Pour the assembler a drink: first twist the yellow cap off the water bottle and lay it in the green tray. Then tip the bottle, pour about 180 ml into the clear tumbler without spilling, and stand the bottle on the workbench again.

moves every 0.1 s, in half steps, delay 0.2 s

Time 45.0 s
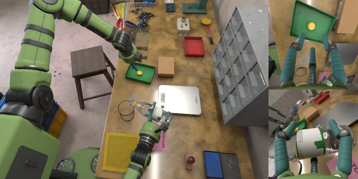C558 R519676333539507592592491462081e464650223 L492670398522594526584468545046e426571378

R502496499496500484500
R502496499
hold
hold
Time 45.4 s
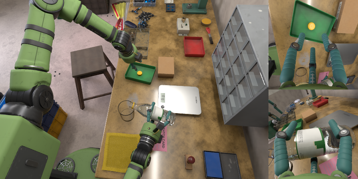C558 R519676333539505592590476463081e463651223 L492670398522594526584468544046e426571378

hold
hold
hold
hold
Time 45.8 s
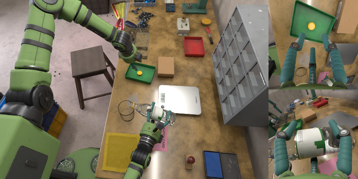C558 R519675333540505592590476463081e463651223 L492670398522594526584468545046e426571378

R499500498
hold
hold
hold
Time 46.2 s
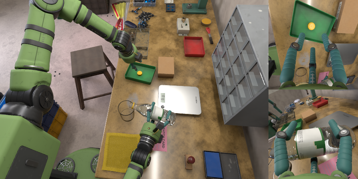C558 R519676333540505592590476463081e463651223 L492670398522594526584468545046e426571378

hold
hold
hold
R502488499497500486500
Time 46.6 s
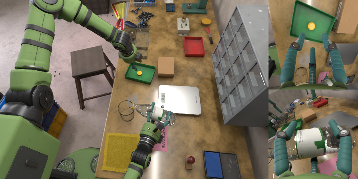C558 R519676333540505592590476463081e463651223 L492670398522594526584468545046e426571378

R502478499494500474500
R500470500493500466500
R498470501493500468500e501502493
R498478501495500478500
